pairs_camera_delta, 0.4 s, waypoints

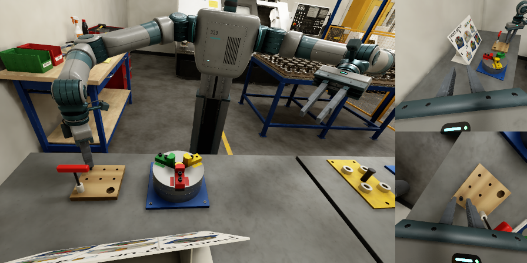R -386 104 669, -12 82 55, 60 51 -62, 28. L 315 -47 521, -69 70 -20, -65 -48 58, 32. Base. Camera 567, 12 -82 -56

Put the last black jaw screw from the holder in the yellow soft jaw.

R: position x=-1 y=+17 z=+13 rotation rx=-0.1 ry=+0.2 rz=-0.4 | L: position x=+0 y=+0 z=+0 | base forward=+0 left=+0 turn_left=+0.0
